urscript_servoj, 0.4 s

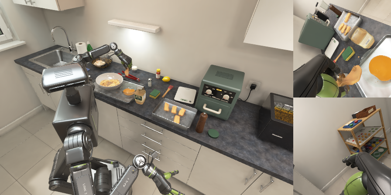R joints 10 61 -19 129 -7 -90 151, 487 -419 110, 90 -4 -43, -4 -100 0, 96, tips 15 -12 123, 21 106 124, 4 106 126, -13 107 121, -27 101 104. L joints 59 107 -43 96 119 -73 -57, 355 540 227, 18 24 -96, -71 71 4, 7, tips 15 -31 125, 15 -63 126, 7 -44 73, -10 -41 65, -21 -39 59. Torso joints 436. Base. Camera 255 -701 911, 16 76 -63, 98 -21 1
servoj([0.1767, 1.0578, -0.3376, 2.2450, -0.1217, -1.5736, 2.6407]) # right
rq_move(0) # right
set_thumb([0.015, -0.012, 0.123]) # right
set_index([0.021, 0.106, 0.124]) # right
set_middle([0.004, 0.106, 0.126]) # right
set_ring([-0.013, 0.107, 0.121]) # right
set_little([-0.027, 0.101, 0.104]) # right
servoj([1.0309, 1.8667, -0.7473, 1.6673, 2.0728, -1.2673, -1.0029]) # left
rq_move(237) # left
set_thumb([0.015, -0.031, 0.125]) # left
set_index([0.015, -0.063, 0.126]) # left
set_middle([0.007, -0.044, 0.073]) # left
set_ring([-0.010, -0.041, 0.065]) # left
set_little([-0.021, -0.039, 0.059]) # left
set_torso([0.436])
set_base([0.000, 0.000, 0.0000])

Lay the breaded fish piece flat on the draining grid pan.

servoj([0.1761, 1.0584, -0.3369, 2.2450, -0.1212, -1.5724, 2.6413]) # right
set_thumb([0.015, -0.013, 0.123]) # right
set_middle([0.004, 0.106, 0.125]) # right
set_ring([-0.013, 0.106, 0.122]) # right
set_little([-0.028, 0.104, 0.102]) # right
servoj([0.9877, 1.4930, -0.4778, 1.7391, 1.7231, -1.4407, -0.6840]) # left
rq_move(255) # left
set_thumb([0.015, -0.035, 0.124]) # left
set_index([0.016, -0.058, 0.125]) # left
set_middle([0.007, -0.044, 0.072]) # left
set_little([-0.021, -0.039, 0.058]) # left
